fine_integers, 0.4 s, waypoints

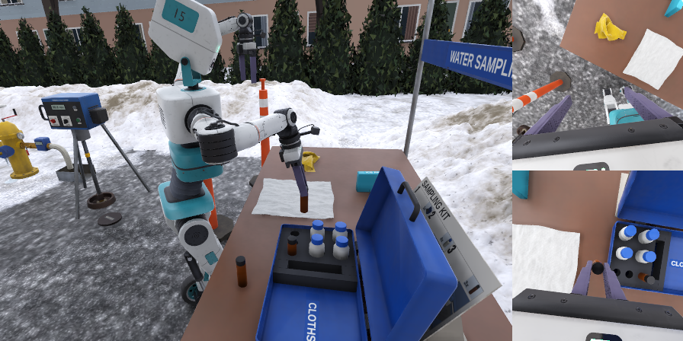R 318 -431 170, 21 -14 -97, -56 -83 0, 27. L 386 213 465, 0 0 -100, 0 -100 0, 128. Base. Camera -165 -1213 667, 34 85 -42, 92 -39 -5
31762,-43075,17017,29090,-8985,3722,2679,38581,21277,46483,31401,21,-12,12800,0,0,0

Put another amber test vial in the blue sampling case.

22564,-51742,15735,27907,-11775,3455,2265,38575,21294,46490,31406,19,2,12800,-2,-3,1
